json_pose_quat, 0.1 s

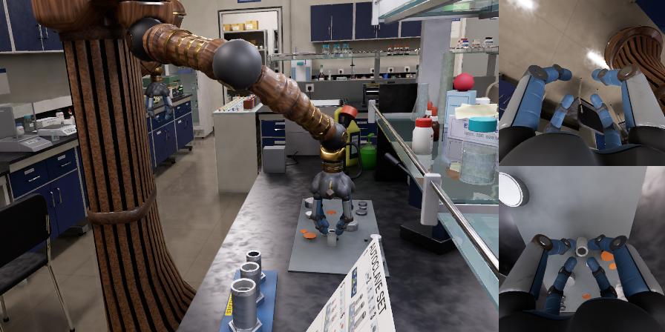R 602 -384 69, 0 0 -100, -46 89 0, 38, tips 0 -29 179, 29 0 179, 0 29 179, -29 -1 179. L -55 636 284, 0 0 -100, 90 -43 0, 60, tips 0 40 179, 39 0 178, 0 -39 178, -39 0 178. Base. Camera 307 -1538 606, 4 96 -27, 100 -6 -4
{"right": {"position": [0.602, -0.384, 0.069], "rotation": [0.001, -0.237, 0.972, -0.001], "gripper": 0.038, "thumb": [0.000, -0.029, 0.179], "index": [0.029, 0.000, 0.179], "middle": [0.000, 0.029, 0.179], "ring": [-0.029, -0.001, 0.179]}, "left": {"position": [-0.055, 0.636, 0.284], "rotation": [0.002, -0.847, -0.532, 0.002], "gripper": 0.060, "thumb": [0.000, 0.040, 0.179], "index": [0.039, 0.000, 0.178], "middle": [0.000, -0.039, 0.178], "ring": [-0.039, 0.000, 0.178]}, "base": [0.000, 0.000, 0.000]}

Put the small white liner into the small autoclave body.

{"right": {"position": [0.602, -0.385, 0.057], "rotation": [0.001, -0.237, 0.972, -0.002], "middle": [0.000, 0.028, 0.178], "ring": [-0.028, -0.001, 0.179]}, "left": {"gripper": 0.059, "thumb": [0.000, 0.040, 0.178], "index": [0.040, 0.000, 0.179], "middle": [0.000, -0.040, 0.179], "ring": [-0.040, 0.000, 0.179]}}
